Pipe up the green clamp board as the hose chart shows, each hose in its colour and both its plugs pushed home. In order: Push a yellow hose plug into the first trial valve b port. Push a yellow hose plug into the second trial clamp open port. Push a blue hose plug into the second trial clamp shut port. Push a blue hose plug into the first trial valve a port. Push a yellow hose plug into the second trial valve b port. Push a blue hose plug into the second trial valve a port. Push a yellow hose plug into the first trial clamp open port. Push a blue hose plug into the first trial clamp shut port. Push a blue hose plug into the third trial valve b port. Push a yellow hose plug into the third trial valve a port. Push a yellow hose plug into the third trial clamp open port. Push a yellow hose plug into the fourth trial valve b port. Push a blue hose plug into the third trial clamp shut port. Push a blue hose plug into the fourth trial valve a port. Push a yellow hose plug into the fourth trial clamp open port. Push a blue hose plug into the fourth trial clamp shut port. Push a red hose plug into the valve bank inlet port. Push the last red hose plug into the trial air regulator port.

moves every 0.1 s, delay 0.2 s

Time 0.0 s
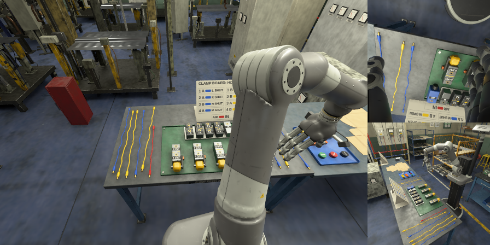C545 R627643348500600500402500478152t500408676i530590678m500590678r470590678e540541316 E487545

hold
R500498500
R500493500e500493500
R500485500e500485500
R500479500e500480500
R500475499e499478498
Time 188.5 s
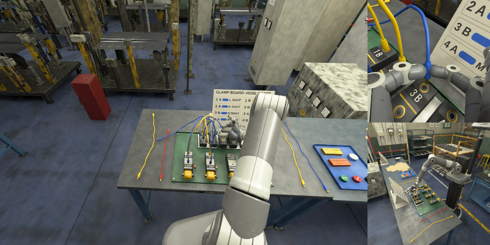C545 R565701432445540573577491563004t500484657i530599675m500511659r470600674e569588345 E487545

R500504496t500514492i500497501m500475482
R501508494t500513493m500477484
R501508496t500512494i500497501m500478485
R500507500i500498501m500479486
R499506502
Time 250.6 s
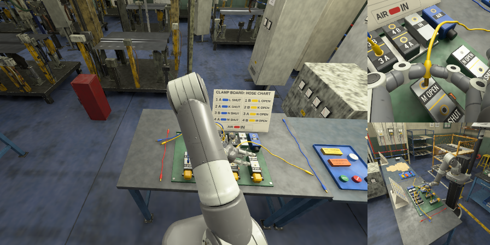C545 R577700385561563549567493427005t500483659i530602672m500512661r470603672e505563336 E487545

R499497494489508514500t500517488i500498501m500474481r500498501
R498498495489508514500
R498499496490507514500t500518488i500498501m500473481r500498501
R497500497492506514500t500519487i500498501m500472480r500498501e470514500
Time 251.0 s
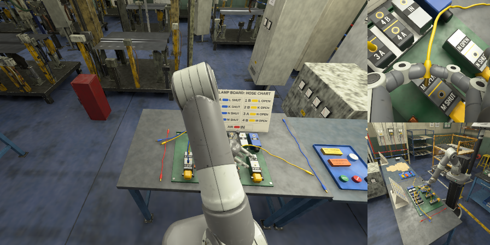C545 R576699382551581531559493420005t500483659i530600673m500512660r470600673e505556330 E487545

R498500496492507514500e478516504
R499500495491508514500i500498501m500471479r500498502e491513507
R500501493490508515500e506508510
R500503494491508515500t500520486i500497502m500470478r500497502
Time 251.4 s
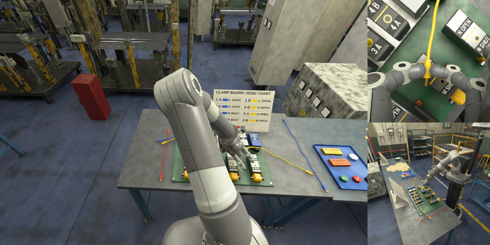C545 R575699380534593516552495415005t500483659i530598674m500512661r470599674e497561331 E487545

R500505494492508515500
R500506494493507516500
R500508495494506515500
R500512495495506513500
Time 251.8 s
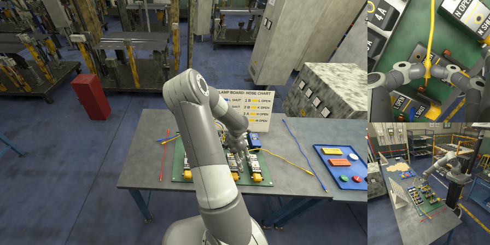C545 R574701377513599502543496410005t500483659i530596676m500512661r470596676e506563336 E487545

R499517496496504510500
R500520497497503507500
R501517499
R500513499
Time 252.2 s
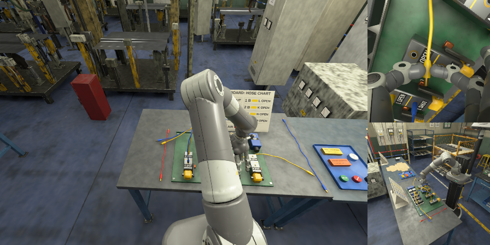C545 R573707375497600495537496407005t500483659i530595676m500512661r470596676e515568342 E487545

hold
R500506500
hold
hold
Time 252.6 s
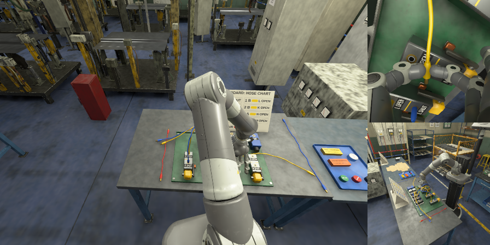C545 R573709376497600495537497407005t500483659i530595676m500511660r470596676e516569344 E487545

Rt500514491i500499500m500479487
Rt500503498i500499500m500494497
Rt500499500i500501500m500501500
Rt500497500i500501500m500502500
Rt500496501m500503501
Rt500494501i500503498m500506501r500503499
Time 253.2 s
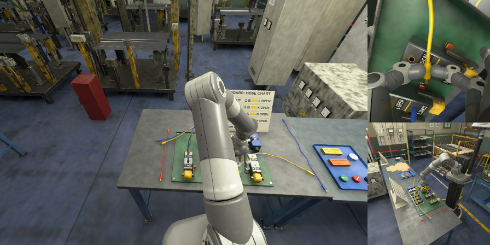C545 R573710376497600495537496407006t500483658i530596676m500512660r470597676e516570344 E487545

Rt500492500i500516491m500509500r500507496
Rt500494500i500519489r500521487
Ri500519488m500504500r500521486
Ri500514489m500501500r500519486
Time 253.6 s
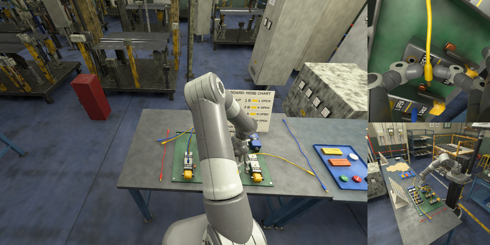C545 R573710375497600494537496407019t500477658i530605671m500520660r470602673e516570344 E487545

Rt500498501i500510492m500499500
hold
Ri500503497
hold
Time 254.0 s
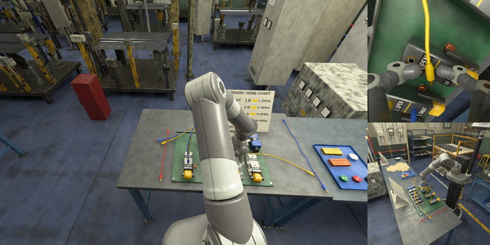C545 R573711375497600495537497407023t500475657i530623659m500522660r470624658e516570344 E487545

Rt500499501i500501499
Ri500503497
Rt500500501i500503497
R500501500500499501500i500504496
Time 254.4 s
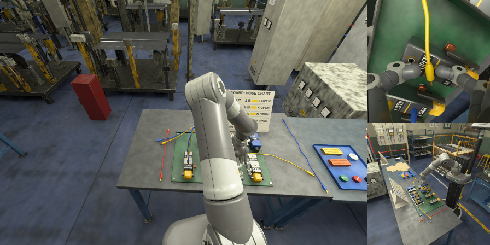C545 R573711375497600495537497407023t500475657i530621660m500521660r470624657e516570344 E487545

R499500498500497501500t500500502i500503497
R498499497499495500500i500503497
R498500497499493499500
R498501497500494500500i500503497
